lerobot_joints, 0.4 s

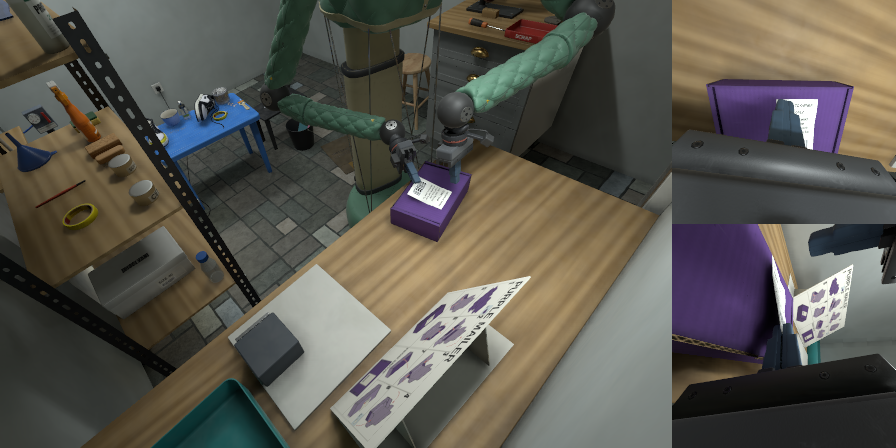R joints -17 28 -29 117 -58 -46 -11, 569 -229 99, 96 -15 -25, 24 -5 97, 0. L joints 61 13 -93 96 50 -84 106, 663 -161 146, 20 1 -98, 34 -94 6, 0. Torso joints 930. Base. Camera 1234 -706 860, -63 18 -76, 41 90 -13
{"right_j1.pos": -17.3, "right_j2.pos": 28.2, "right_j3.pos": -28.5, "right_j4.pos": 117.4, "right_j5.pos": -57.7, "right_j6.pos": -46.2, "right_j7.pos": -10.6, "right_grip.pos": 0, "left_j1.pos": 61.5, "left_j2.pos": 13.2, "left_j3.pos": -92.7, "left_j4.pos": 96.0, "left_j5.pos": 49.6, "left_j6.pos": -83.6, "left_j7.pos": 106.4, "left_grip.pos": 0, "t1.pos": 930.4, "forward.pos": 0.0, "left.pos": 0.0, "turn_left.pos": 0.0}

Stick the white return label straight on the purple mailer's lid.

{"right_j1.pos": -17.3, "right_j2.pos": 28.3, "right_j3.pos": -28.6, "right_j4.pos": 117.6, "right_j5.pos": -57.6, "right_j6.pos": -46.3, "right_j7.pos": -10.7, "right_grip.pos": 0, "left_j1.pos": 60.1, "left_j2.pos": 10.3, "left_j3.pos": -89.3, "left_j4.pos": 91.7, "left_j5.pos": 54.5, "left_j6.pos": -88.9, "left_j7.pos": 113.2, "left_grip.pos": 0, "t1.pos": 930.4, "forward.pos": 0.0, "left.pos": 0.0, "turn_left.pos": 0.0}
